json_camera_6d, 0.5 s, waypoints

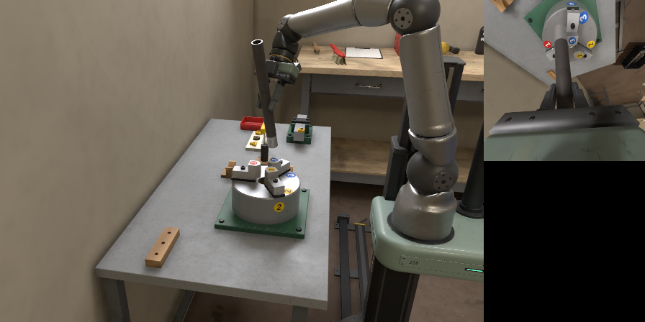R 67 -155 1147, -31 95 -2, 81 25 -52, 30. Base. Camera 677, 0 -90 -44
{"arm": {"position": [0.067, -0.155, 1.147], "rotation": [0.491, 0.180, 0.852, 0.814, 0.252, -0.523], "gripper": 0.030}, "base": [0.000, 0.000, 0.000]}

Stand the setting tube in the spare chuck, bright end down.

{"arm": {"position": [0.068, -0.132, 1.108], "rotation": [0.251, 0.395, 0.884, 0.929, 0.158, -0.335], "gripper": 0.019}, "base": [0.000, 0.000, 0.000]}
